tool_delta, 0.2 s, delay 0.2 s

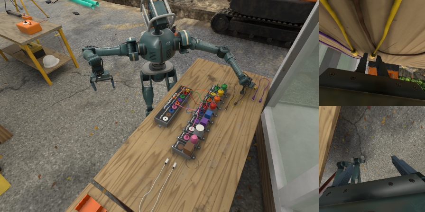R -402 753 867, 0 100 0, -98 0 -20, 110. L 706 967 1092, 58 64 51, -65 -1 76, 25. Base. Camera 988, -3 74 67, 100 4 0

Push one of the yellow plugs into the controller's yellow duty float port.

R500500500 L501499502500500500475 B500500500
